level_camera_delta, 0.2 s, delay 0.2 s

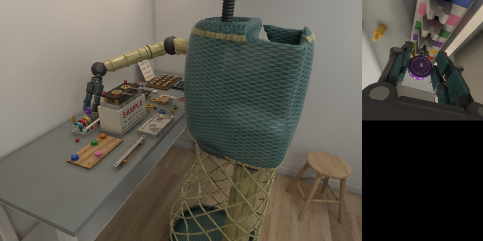R -512 631 1262, -18 85 -50, 94 1 -33, 44. Base. Camera 1575, 1 49 87, 100 -2 0

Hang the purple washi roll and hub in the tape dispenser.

R500514501500500500487
